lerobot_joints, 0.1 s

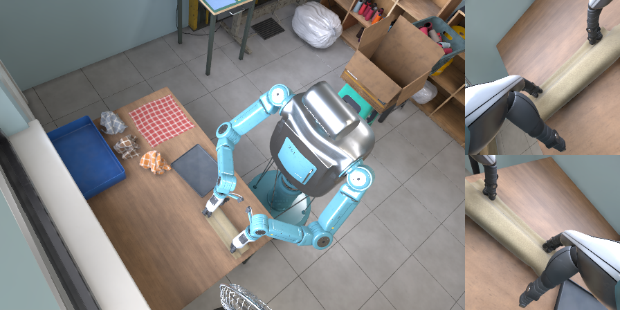R joints 56 15 -53 89 32 -95 51, 517 -75 35, -34 1 -94, 94 -1 -34, 96, tips 15 -12 123, 21 106 124, 4 105 126. L joints 49 17 -43 92 27 -97 41, 520 116 35, -34 1 -94, -94 2 34, 96, tips 15 12 123, 21 -106 124, 4 -106 125. Torso joints 255. Base. Camera 948 261 1505, -39 -31 -87, -78 61 13
{"right_j1.pos": 55.6, "right_j2.pos": 15.2, "right_j3.pos": -53.4, "right_j4.pos": 89.0, "right_j5.pos": 31.7, "right_j6.pos": -95.2, "right_j7.pos": 51.4, "right_grip.pos": 100, "right_thumb_x.pos": 14.8, "right_thumb_y.pos": -12.4, "right_thumb_z.pos": 122.9, "right_index_x.pos": 21.4, "right_index_y.pos": 105.9, "right_index_z.pos": 124.0, "right_middle_x.pos": 3.9, "right_middle_y.pos": 105.4, "right_middle_z.pos": 125.6, "left_j1.pos": 49.3, "left_j2.pos": 16.6, "left_j3.pos": -42.9, "left_j4.pos": 91.9, "left_j5.pos": 27.4, "left_j6.pos": -97.4, "left_j7.pos": 40.9, "left_grip.pos": 100, "left_thumb_x.pos": 14.8, "left_thumb_y.pos": 12.1, "left_thumb_z.pos": 122.8, "left_index_x.pos": 21.4, "left_index_y.pos": -105.6, "left_index_z.pos": 124.3, "left_middle_x.pos": 4.2, "left_middle_y.pos": -105.6, "left_middle_z.pos": 125.2, "t1.pos": 255.5, "forward.pos": 0.0, "left.pos": 0.0, "turn_left.pos": 0.0}

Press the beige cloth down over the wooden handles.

{"right_j1.pos": 56.3, "right_j2.pos": 14.4, "right_j3.pos": -53.4, "right_j4.pos": 86.3, "right_j5.pos": 31.8, "right_j6.pos": -94.0, "right_j7.pos": 50.3, "right_grip.pos": 100, "right_thumb_x.pos": 14.9, "right_thumb_y.pos": -11.9, "right_thumb_z.pos": 123.3, "right_index_x.pos": 21.3, "right_index_y.pos": 106.2, "right_index_z.pos": 124.6, "right_middle_x.pos": 3.9, "right_middle_y.pos": 106.1, "right_middle_z.pos": 125.5, "left_j1.pos": 50.2, "left_j2.pos": 16.0, "left_j3.pos": -42.9, "left_j4.pos": 89.4, "left_j5.pos": 27.5, "left_j6.pos": -96.2, "left_j7.pos": 39.9, "left_grip.pos": 100, "left_thumb_x.pos": 15.7, "left_thumb_y.pos": 12.2, "left_thumb_z.pos": 122.7, "left_index_x.pos": 21.3, "left_index_y.pos": -105.8, "left_index_z.pos": 124.3, "left_middle_x.pos": 4.2, "left_middle_y.pos": -106.5, "left_middle_z.pos": 125.1, "t1.pos": 255.3, "forward.pos": -0.1, "left.pos": 0.0, "turn_left.pos": 0.0}
